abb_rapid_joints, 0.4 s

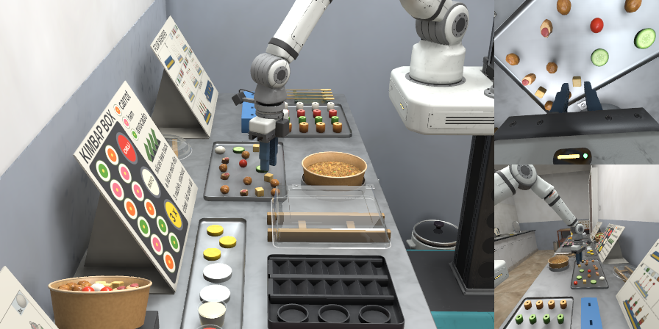R joints -39 51 88 1 40 67, 535 393 51, 1 0 -100, -48 -87 0, 25. Torso joints 539. Base. Camera 558 1808 664, 2 -92 -40, -100 -2 0
MoveAbsJ [-38.5,50.7,88.4,0.5,39.9,67.1], vmax, fine, tool0;
g_MoveTo 25.5;
Set_torso [539.1];
Set_base [0.0,0.0,0.0];

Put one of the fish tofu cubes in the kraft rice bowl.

MoveAbsJ [-38.3,53.4,88.1,1.0,37.3,67.8], vmax, fine, tool0;
Set_base [0.3,0.0,0.0];
